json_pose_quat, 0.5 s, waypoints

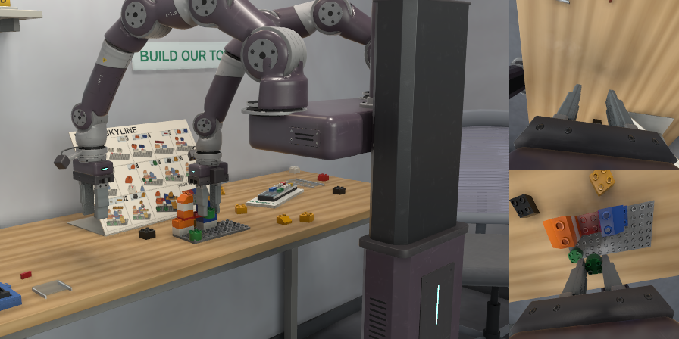R 416 70 856, 0 1 -100, -3 -100 -1, 30. L 483 357 894, 1 0 -100, 100 6 1, 47. Base. Camera -775 1046 1261, 71 -68 -19, -69 -72 -1
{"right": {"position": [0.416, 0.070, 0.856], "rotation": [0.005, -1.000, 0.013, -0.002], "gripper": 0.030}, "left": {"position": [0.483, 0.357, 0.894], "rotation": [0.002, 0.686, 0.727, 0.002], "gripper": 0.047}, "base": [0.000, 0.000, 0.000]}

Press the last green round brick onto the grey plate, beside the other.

{"right": {"position": [0.419, 0.049, 0.819], "rotation": [0.004, -1.000, 0.004, -0.001], "gripper": 0.020}, "left": {"position": [0.483, 0.358, 0.894]}}
